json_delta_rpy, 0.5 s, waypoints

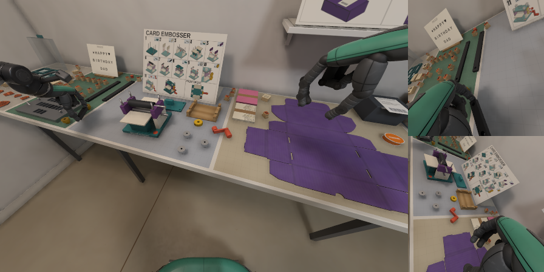R 429 -228 233, 0 0 -100, 87 49 0, 36, tips 15 21 124, 24 72 125, 6 72 125, -10 41 66, -21 39 60. L 655 501 52, -1 -1 -100, -97 -23 1, 47, tips 15 -5 124, 14 -90 125, 6 -44 67, -9 -40 60, -21 -40 54. Base. Head 0 32. Camera 199 0 387, 69 0 -72, 0 -100 0

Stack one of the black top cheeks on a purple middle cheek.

{"right": {"position": {"x": -0.1, "y": -0.3, "z": -0.1}, "rotation": {"roll": -0.3, "pitch": 0.3, "yaw": -0.2}, "grip": 0.39, "thumb": {"thumb_x": 0.2, "thumb_y": 0.1, "thumb_z": 0.0}, "index": {"index_x": 0.0, "index_y": 0.1, "index_z": 0.0}, "middle": {"middle_x": 0.0, "middle_y": 0.1, "middle_z": 0.0}, "ring": {"ring_x": 0.0, "ring_y": -0.4, "ring_z": -0.7}, "little": {"little_x": 0.3, "little_y": 0.0, "little_z": 0.2}}, "left": {"position": {"x": -0.1, "y": -100.0, "z": 70.0}, "rotation": {"roll": 0.1, "pitch": -0.1, "yaw": -12.8}, "grip": 0.34, "thumb": {"thumb_x": 0.6, "thumb_y": -21.9, "thumb_z": -1.1}, "index": {"index_x": 2.4, "index_y": 21.8, "index_z": -0.9}, "middle": {"middle_x": 0.0, "middle_y": 0.0, "middle_z": -3.9}, "ring": {"ring_x": -1.0, "ring_y": -1.0, "ring_z": -2.7}, "little": {"little_x": -0.1, "little_y": -1.2, "little_z": -2.7}}, "base": {"forward": -0.2, "left": -0.5, "turn_left": 0.0}, "head": {"pan": 0.1, "tilt": 0.0}}
